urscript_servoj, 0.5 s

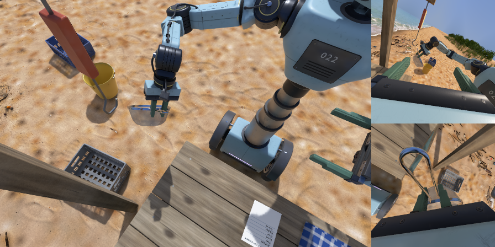R joints 48 69 -39 109 66 -84 -17, 484 -406 186, 43 -1 -90, 67 -66 33, 26. L joints 46 22 -16 110 -75 73 -17, 418 41 401, -3 -100 -7, -97 1 22, 110. Torso joints 297. Camera 730 -136 782, -39 -24 -89, -53 85 1
servoj([0.8330, 1.1992, -0.6723, 1.9016, 1.1488, -1.4600, -0.2950]) # right
rq_move(195) # right
servoj([0.8088, 0.3769, -0.2793, 1.9174, -1.3012, 1.2694, -0.2935]) # left
rq_move(0) # left
set_torso([0.297])

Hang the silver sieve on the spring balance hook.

servoj([0.8820, 1.2099, -0.6217, 1.6423, 1.2706, -1.6539, -0.0015]) # right
rq_move(254) # right
